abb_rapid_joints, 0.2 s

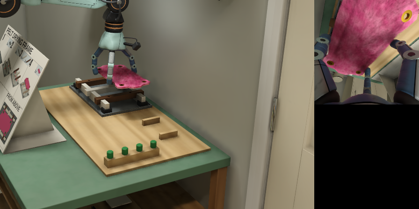R joints 12 66 29 0 85 165, 670 -152 129, -8 0 -100, -100 -4 8, 127, tips 0 -91 140, 57 36 147, -47 31 147. Torso joints 319. Base. Camera -52 -1656 732, 48 79 -39, 86 -51 3
MoveAbsJ [12.4,66.3,28.8,-0.3,85.0,165.3], vmax, fine, tool0;
g_MoveTo 127.2;
Set_thumb [0.0,-90.7,140.4];
Set_index [57.2,35.8,146.7];
Set_middle [-47.4,31.1,147.4];
Set_torso [319.4];
Set_base [0.0,0.0,0.0];

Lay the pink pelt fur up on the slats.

g_MoveTo 112.0;
Set_thumb [0.0,-81.0,144.2];
Set_index [56.3,32.5,147.0];
Set_middle [-44.8,24.3,147.6];
Set_base [-1.7,29.4,-0.1];
